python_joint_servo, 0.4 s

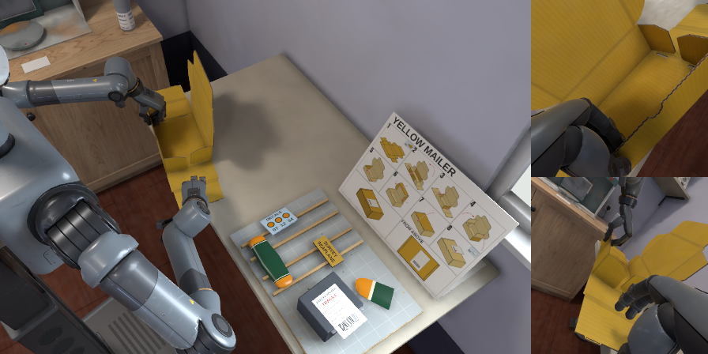R joints 10 64 -65 128 2 -24 39, 382 -63 893, 17 20 -97, 58 78 26, 71, tips 17 2 124, 28 90 125, 6 90 125, -16 90 121. L joints 5 57 -26 116 49 -65 5, 483 273 901, -17 14 -98, -82 53 22, 0, tips 17 -38 122, 24 -53 122, 6 -51 122, -13 -48 119. Torso joints 756. Base. Camera 22 -731 2019, 41 42 -81, 71 -70 0
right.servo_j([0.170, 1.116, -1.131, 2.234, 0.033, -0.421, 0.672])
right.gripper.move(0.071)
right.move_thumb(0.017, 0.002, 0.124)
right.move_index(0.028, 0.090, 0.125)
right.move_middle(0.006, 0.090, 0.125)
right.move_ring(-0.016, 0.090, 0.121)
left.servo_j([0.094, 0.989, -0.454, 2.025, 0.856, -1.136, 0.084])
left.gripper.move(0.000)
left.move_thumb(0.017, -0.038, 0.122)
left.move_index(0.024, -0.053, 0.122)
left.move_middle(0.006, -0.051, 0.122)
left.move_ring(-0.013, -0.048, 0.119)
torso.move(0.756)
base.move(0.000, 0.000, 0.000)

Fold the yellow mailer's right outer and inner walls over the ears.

right.servo_j([-0.375, 0.973, -0.813, 2.070, -0.304, 0.058, 0.608])
right.gripper.move(0.058)
right.move_thumb(0.017, 0.009, 0.124)
right.move_index(0.027, 0.083, 0.125)
right.move_middle(0.006, 0.084, 0.125)
right.move_ring(-0.016, 0.083, 0.121)
left.servo_j([0.101, 0.978, -0.468, 1.998, 0.858, -1.130, 0.073])
left.move_thumb(0.021, -0.067, 0.108)
left.move_index(0.023, -0.040, 0.117)
left.move_middle(0.006, -0.046, 0.120)
